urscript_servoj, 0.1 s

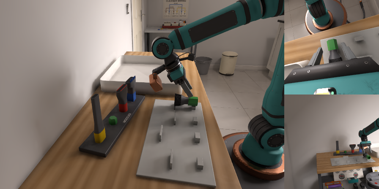R joints -28 -3 116 5 100 9, 418 211 94, -53 -18 -83, -31 95 0, 62. Camera 237 963 460, 43 -78 -46, -88 -48 -1
servoj([-0.4853, -0.0526, 2.0294, 0.0911, 1.7508, 0.1561])
rq_move(112)

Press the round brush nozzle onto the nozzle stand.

servoj([-0.4857, -0.0520, 2.0297, 0.0906, 1.7507, 0.1574])
